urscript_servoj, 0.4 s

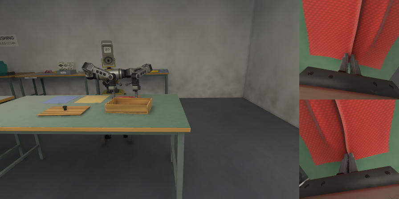R joints 114 -7 -118 73 -56 70 -12, 443 77 814, 1 0 -100, 98 -18 0, 3. L joints 113 51 -118 90 -76 80 -66, 484 297 813, 0 0 -100, -98 18 0, 8. Torso joints 243. Base. Camera 2003 282 1230, -96 9 -28, 10 99 -3
servoj([1.9891, -0.1156, -2.0651, 1.2728, -0.9818, 1.2243, -0.2113]) # right
rq_move(247) # right
servoj([1.9684, 0.8889, -2.0647, 1.5739, -1.3240, 1.3960, -1.1498]) # left
rq_move(237) # left
set_torso([0.243])
set_base([0.000, 0.000, 0.0000])

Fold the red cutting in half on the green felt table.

servoj([2.0216, -0.1088, -2.0546, 1.2644, -0.9856, 1.2475, -0.2184]) # right
rq_move(244) # right
servoj([1.9901, 0.8827, -2.0450, 1.5560, -1.3149, 1.4155, -1.1578]) # left
rq_move(235) # left
set_base([0.000, 0.000, -0.0003])
